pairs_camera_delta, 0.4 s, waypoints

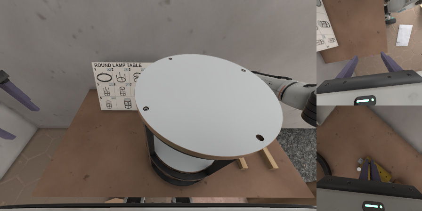R 312 -15 759, -14 44 89, 86 -40 33, 7. L -421 47 367, 0 65 76, -4 76 -65, 90. Base. Head 0 50. Camera 1242, 0 -64 -77

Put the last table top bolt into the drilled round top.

R: position x=-4 y=-78 z=-117 rotation rx=-1.1 ry=-6.8 rz=-11.3 grip=-7 | L: position x=+0 y=+0 z=+0 | base forward=+0 left=+0 turn_left=+0.0
